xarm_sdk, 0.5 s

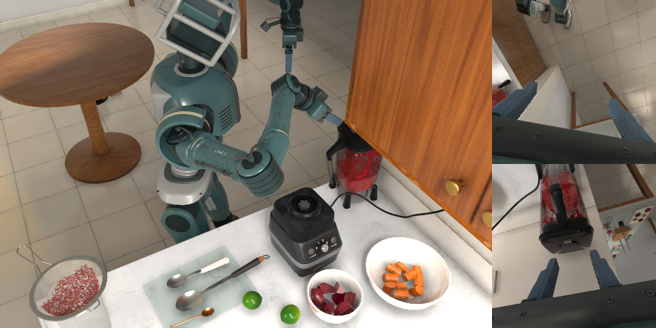R 443 -67 343, 66 36 -66, -48 88 0, 50. L 310 279 325, 0 0 -100, 0 100 0, 110. Base. Camera 317 -1202 1165, -9 74 -67, 100 9 -3
right.set_servo_cartesian([442.8, -66.8, 342.8, -179.6, 48.4, -151.1])
right.set_gripper_position(384)
left.set_servo_cartesian([309.7, 278.9, 324.7, -180.0, 0.0, -179.9])
left.set_gripper_position(850)
base.move(0.0, 0.0, 0.0)

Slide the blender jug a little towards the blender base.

right.set_servo_cartesian([446.6, -68.1, 303.0, -180.0, 48.0, -153.9])
right.set_gripper_position(361)
left.set_servo_cartesian([309.7, 279.0, 324.6, -180.0, 0.0, -179.9])
